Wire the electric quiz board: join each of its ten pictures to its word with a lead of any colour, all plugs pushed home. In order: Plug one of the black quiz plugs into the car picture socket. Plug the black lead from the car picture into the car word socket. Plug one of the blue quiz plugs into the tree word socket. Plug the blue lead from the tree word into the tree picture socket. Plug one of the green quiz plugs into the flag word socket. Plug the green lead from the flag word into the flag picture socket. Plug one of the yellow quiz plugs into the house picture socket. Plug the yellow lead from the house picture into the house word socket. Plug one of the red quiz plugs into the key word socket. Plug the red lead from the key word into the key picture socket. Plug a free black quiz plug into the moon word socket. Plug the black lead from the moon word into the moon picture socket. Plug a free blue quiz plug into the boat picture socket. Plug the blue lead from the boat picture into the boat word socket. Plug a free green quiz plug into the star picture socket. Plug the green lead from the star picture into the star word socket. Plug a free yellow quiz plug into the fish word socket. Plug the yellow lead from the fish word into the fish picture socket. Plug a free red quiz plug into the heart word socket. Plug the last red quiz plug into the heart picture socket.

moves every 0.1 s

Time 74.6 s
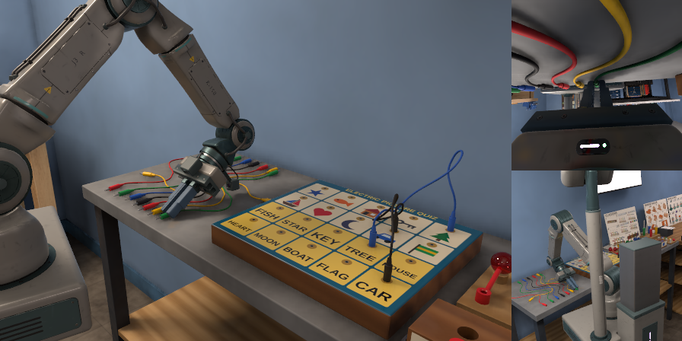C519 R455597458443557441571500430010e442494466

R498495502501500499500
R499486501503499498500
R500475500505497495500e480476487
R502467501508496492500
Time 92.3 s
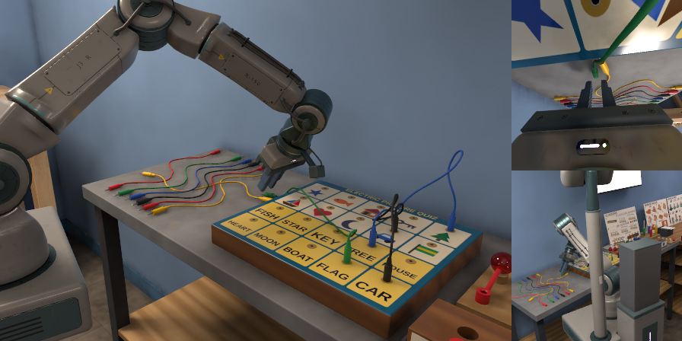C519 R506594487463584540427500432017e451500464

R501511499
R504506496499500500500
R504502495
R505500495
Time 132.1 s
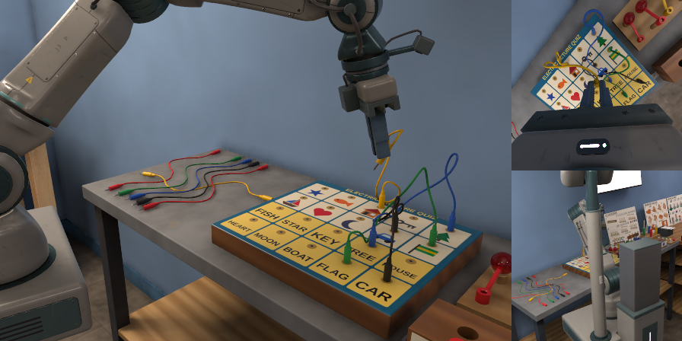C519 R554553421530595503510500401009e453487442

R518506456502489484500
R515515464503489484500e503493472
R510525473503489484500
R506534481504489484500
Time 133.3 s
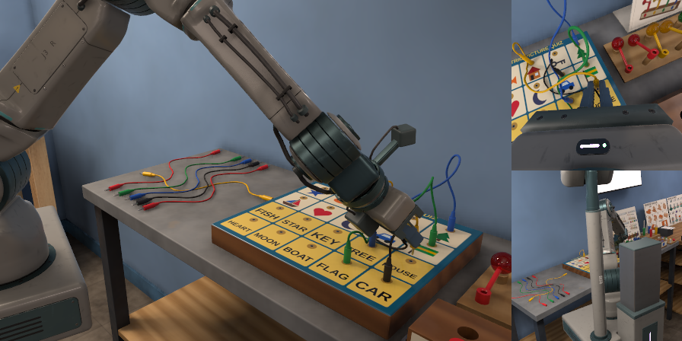C519 R561580401564571530542500409009e460485414

hold
hold
hold
hold
R499502499500500501500
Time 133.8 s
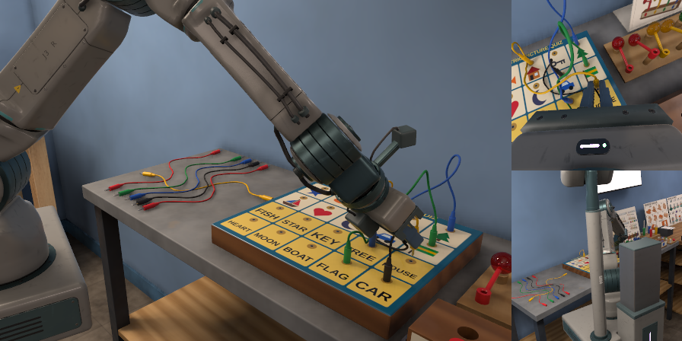C519 R561580401564571530542500409009e460485414

R498505499
R499507499500500501500
R499507500
R500505500
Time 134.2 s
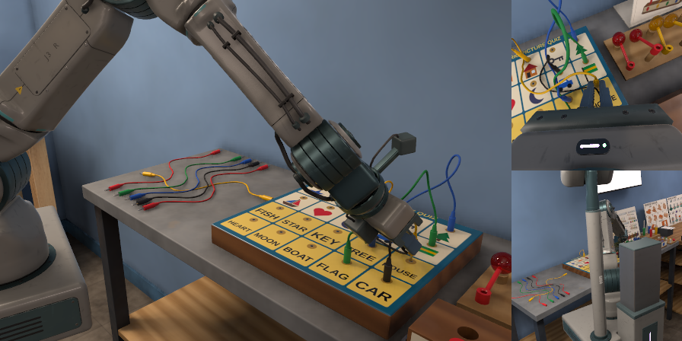C519 R561583401563572529542500409009e461486414

R500504500
R499503500500500501500
hold
hold
R500506500
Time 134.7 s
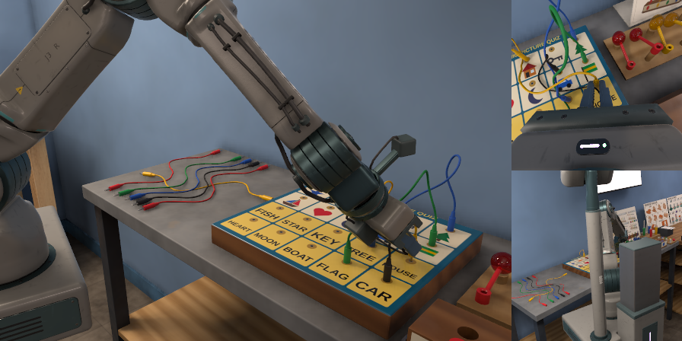C519 R561583401563572529542500409009e461487414

R500509500
R500512500
R500512500
R500512500
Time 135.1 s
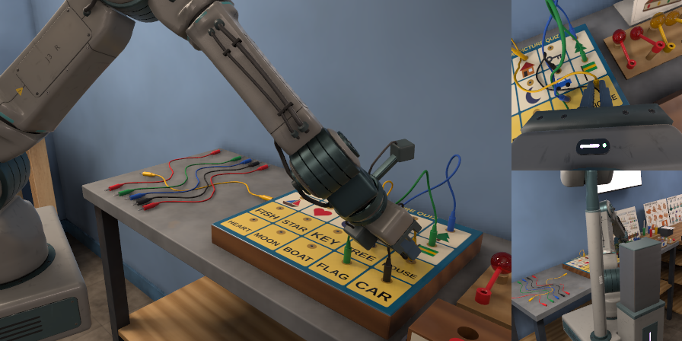C519 R561585401564571530542500409009e462488413

R500510500
R500504500
R500501500
hold
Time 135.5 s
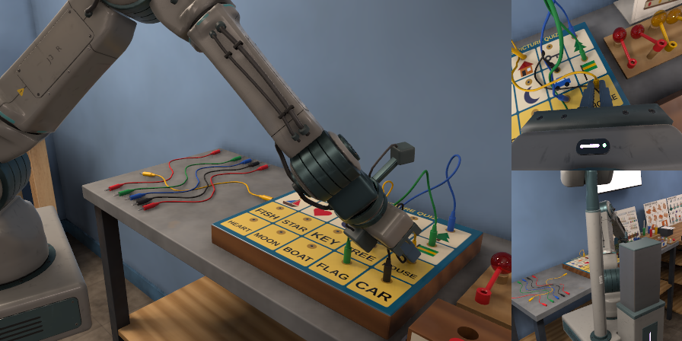C519 R561586401563572530542500409009e463488413

hold
R500505500499500501500
R500509500499500502500
R500510500499500503500
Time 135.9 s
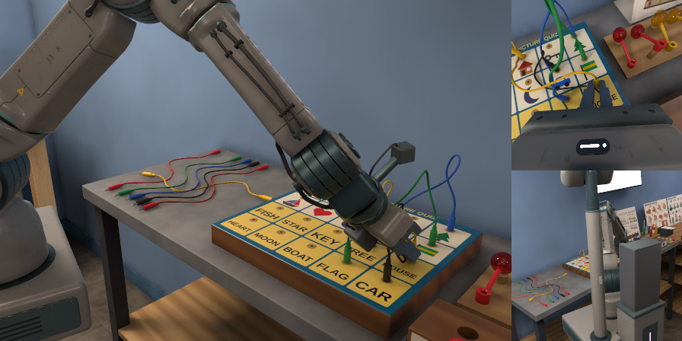C519 R561586401563572529542500409009e463488413

R500511500499500504500
R500508500
R500506500
R500505500
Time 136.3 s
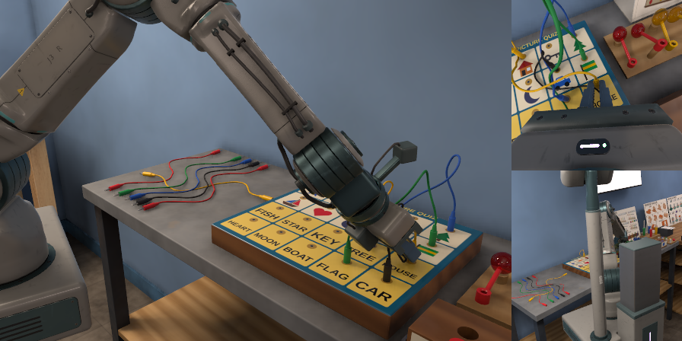C519 R561586401562573529542500409009e463488414

R500505500499500502500
hold
hold
R500502500500500500500
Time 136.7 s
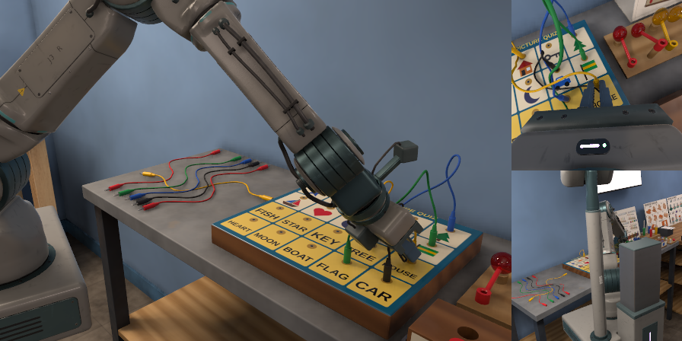C519 R561586401561574529542500409009e463488414

R500500500500500499500
hold
hold
R500500500500500500510
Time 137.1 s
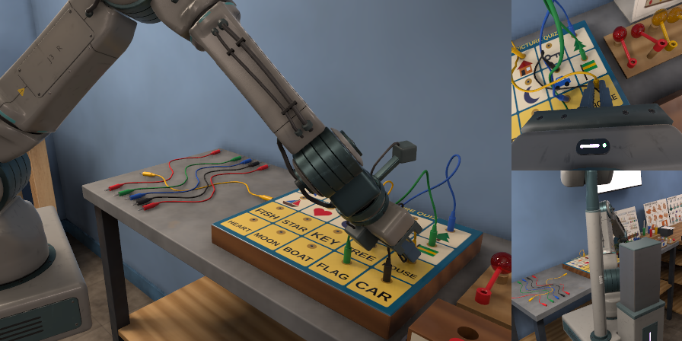C519 R561586401562573529542500409009e462488414

R500500500500500500507
hold
hold
R499499499
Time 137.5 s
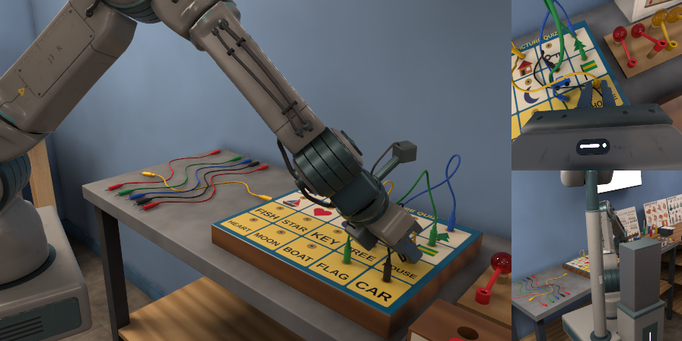C519 R561586401562573529542500409016e462488414

R495495498e496497502
R490488496e491492502
R484480494500500501500
R481472491499500504500
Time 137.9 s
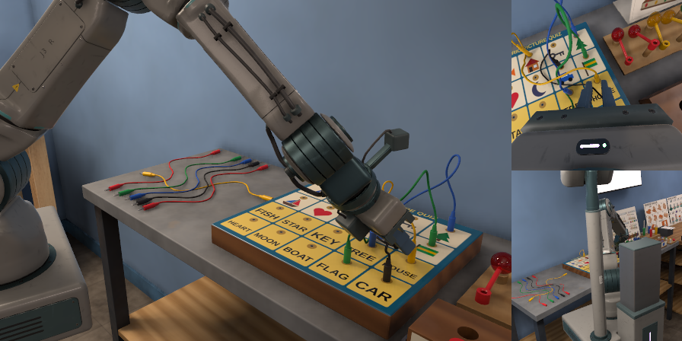C519 R556580398561574528542500409016e459484414

R485463493498500506500
R492457497496500508500
R496454498496500509500
R498454498496500509500e490494513
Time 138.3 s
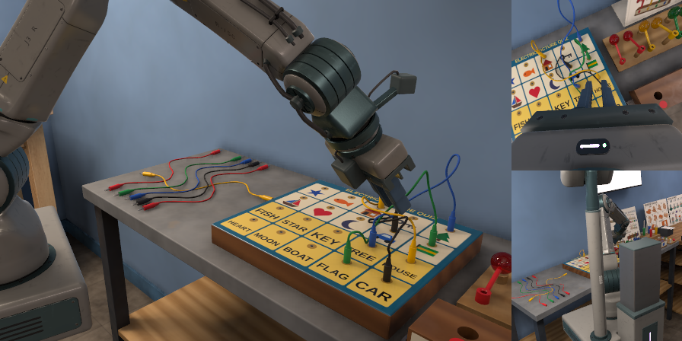C519 R553561397553581525542500409016e450478417

R499460498497500507500e494497511
R499470500497500506500
R499483500
hold
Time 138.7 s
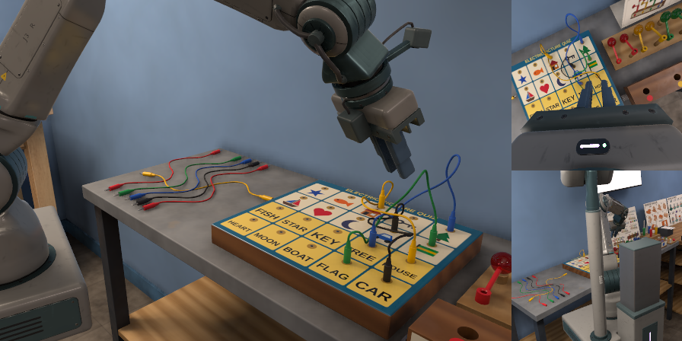C519 R552550397547586522542500409016e448477420

hold
hold
hold
R494500505499499502508
R487500511498499505500
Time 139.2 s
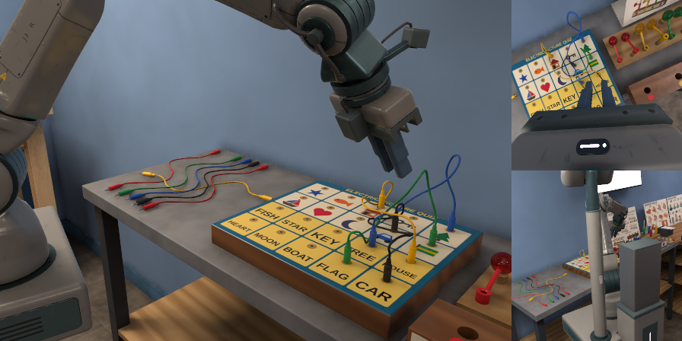C519 R551550398545587521543500410025e448477421

R475500520496498509500
R465501526495497512500
R459501531493496514500
R456501532492496515500
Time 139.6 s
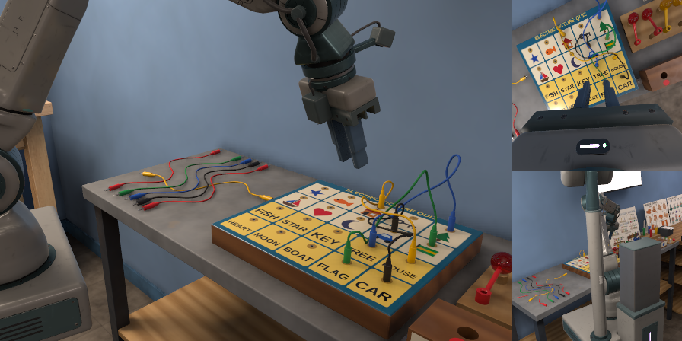C519 R536550409529594515547500412024e439473426

R456501533492496516500e478493518
R456500534492496516500e480495518
R456501534492496516500
R455501534491496516500
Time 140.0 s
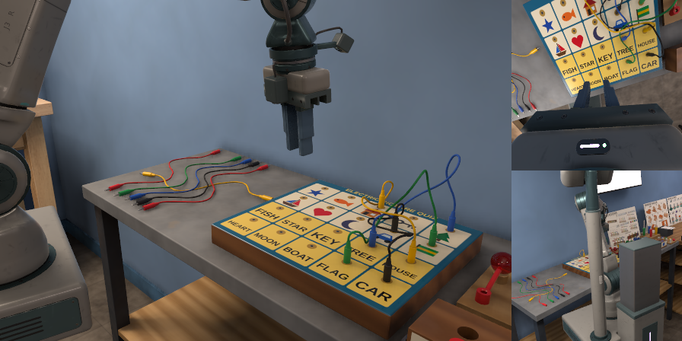C519 R517551423507600504552500414024e430470432

R456500533491496516500
R456500534491496516500
R456502534491496515500
R457505534491495515500e489502516
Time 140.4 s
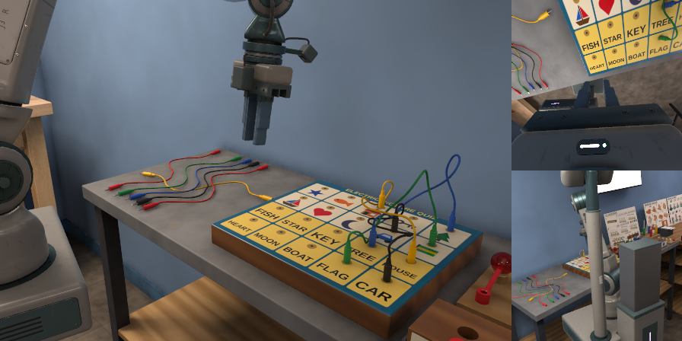C519 R499551436487599490557500418024e422468436

R459511532490495515500e494505521
R461517531490496515500e498508525
R462522530490496515500
R463526530490496515500
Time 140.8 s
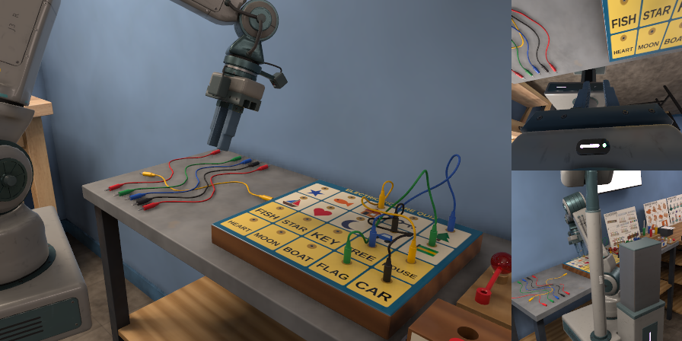C519 R482559449468591474562500421024e420471446

R463528530490496514500
R464528529490497514500
R464528529490496514500
R465528529489496513500
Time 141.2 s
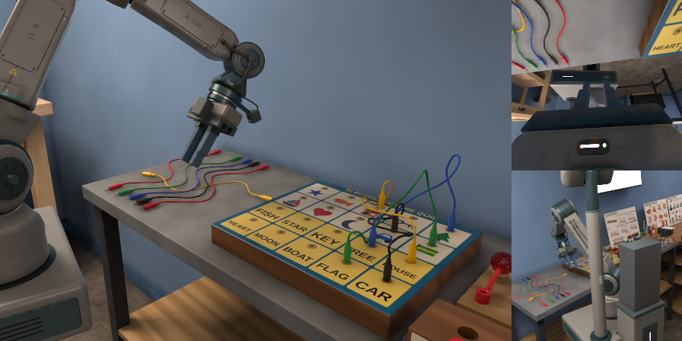C519 R466571461453578459566500425024e422479459

R465528529489496513500e500527538
R468527527490496513500e501530537
R472527523491497511500
R477525519492498509500
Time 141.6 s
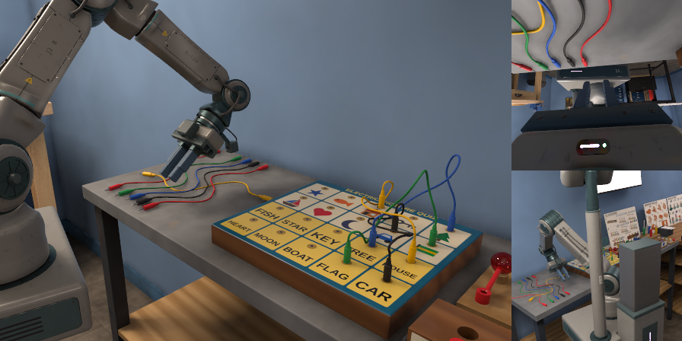C519 R453583471444562445570500429024e422490474

R483519513495498506500
R490512508497499503500
R495505503
hold
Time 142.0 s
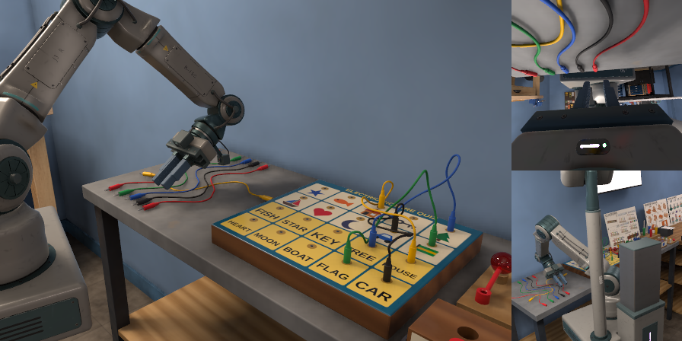C519 R449587474442557442571500430024e422496480

hold
hold
R497503498
R494508495
R490514492
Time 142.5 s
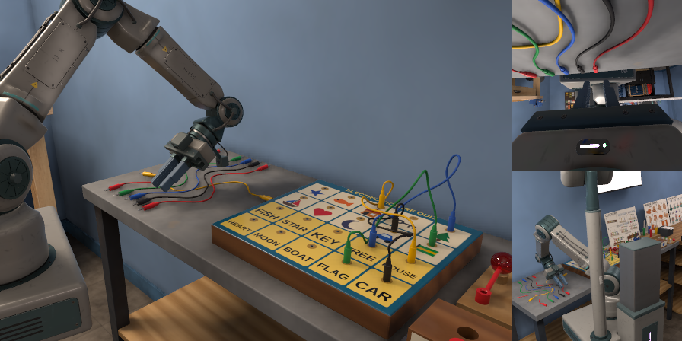C519 R448589473442557442571500429024e422496480

R488517490500499500500
R490517492
R495515496
R499511498
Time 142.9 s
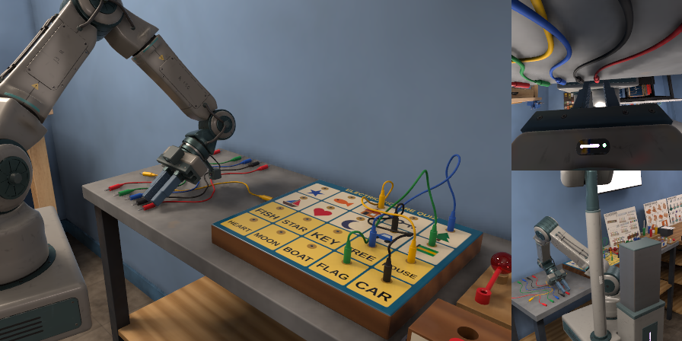C519 R444596470443557441571500430024e421498481

R500507499
hold
R500502500
hold
hold
